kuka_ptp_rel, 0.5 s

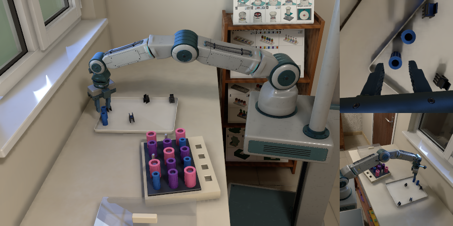R joints -18 67 -23 45 16 63 38, 784 94 95, 14 -9 -99, -57 -82 0, 39. Torso joints 505. Base. Camera 152 1232 841, 24 -81 -53, -97 -25 -5

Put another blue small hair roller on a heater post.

PTP_REL {A1 0.36, A2 3.78, A3 0.51, A4 -1.06, A5 0.30, A6 -2.71, A7 0.92}
